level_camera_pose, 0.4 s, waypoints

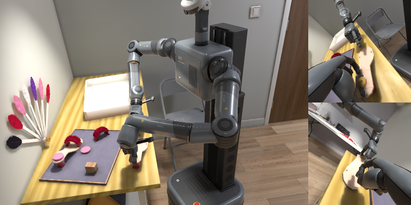R -142 773 1061, -3 93 -36, -9 -36 -93, 0, tips 35 77 94, 29 107 122, 6 40 65, -13 38 59. L -153 759 839, 1 100 0, 27 -1 -96, 25, tips 17 -18 108, 26 -73 109, 6 -45 70, -13 -40 62. Base. Camera 815, -4 50 87, 100 8 0
R464693515497593464491464407000t500500500i500500500m500500500r500500500 L462690460501600500527499404025t500500500i500500500m500500500r500500500 B500500500

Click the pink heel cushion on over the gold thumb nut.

R465679515497593465492464407000i501502499 L455683460501600500528499404023t500498500m500501505r500500503
